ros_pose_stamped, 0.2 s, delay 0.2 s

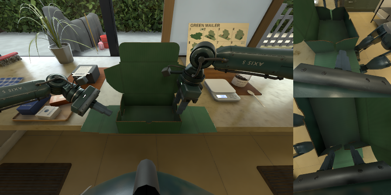R 434 -126 1002, 1 14 -99, 100 -1 1, 47. L 421 154 975, -18 -82 -55, -95 29 -13, 0. Base. Head 0 42. Camera 111 0 1335, 75 0 -67, 0 -100 0
right_pose: {position: {x: 0.4341, y: -0.1264, z: 1.0018}, orientation: {x: -0.710, y: -0.701, z: -0.055, w: 0.047}}
right_gripper: {position: 0.0473}
left_pose: {position: {x: 0.4212, y: 0.1545, z: 0.9753}, orientation: {x: 0.498, y: -0.725, z: 0.326, w: 0.347}}
left_gripper: {position: 0.0000}
base: {forward: 0.0000, left: 0.0000, turn_left: 0.000}
head: {pan: -0.001, tilt: 0.731}

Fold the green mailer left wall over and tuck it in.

right_pose: {position: {x: 0.4353, y: -0.1278, z: 0.9910}, orientation: {x: -0.711, y: -0.700, z: -0.049, w: 0.048}}
right_gripper: {position: 0.0491}
left_pose: {position: {x: 0.4058, y: 0.2321, z: 0.9867}, orientation: {x: 0.360, y: -0.848, z: 0.353, w: 0.165}}
left_gripper: {position: 0.0003}
base: {forward: 0.0001, left: 0.0001, turn_left: 0.000}
